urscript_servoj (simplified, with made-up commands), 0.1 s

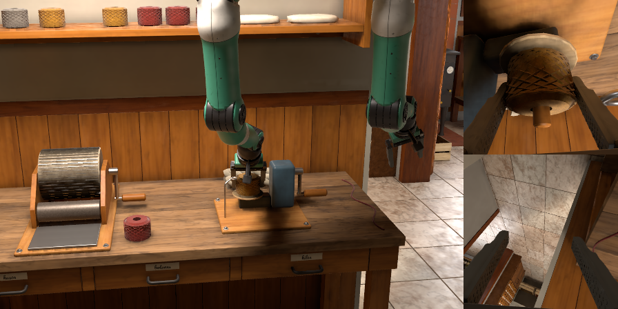R joints 33 -4 92 0 -52 -33, 328 -412 155, 50 -32 -80, 9 94 -32, 80. L joints -26 1 68 -21 -34 32, 368 73 86, 61 -8 -79, 13 99 0, 75. Torso joints 601. Base. Camera -1311 347 735, 94 -13 -31, -13 -99 0
right: servoj([0.5763, -0.0684, 1.6055, 0.0042, -0.9009, -0.5767])
right: rq_move(0)
left: servoj([-0.4536, 0.0142, 1.1859, -0.3589, -0.5942, 0.5645])
left: rq_move(17)
set_torso([0.601])
set_base([0.000, 0.000, 0.0000])

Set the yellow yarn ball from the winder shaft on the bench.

right: servoj([0.5760, -0.0679, 1.6051, 0.0040, -0.9019, -0.5764])
left: servoj([-0.4502, 0.0310, 1.1447, -0.3697, -0.5687, 0.5746])
left: rq_move(27)
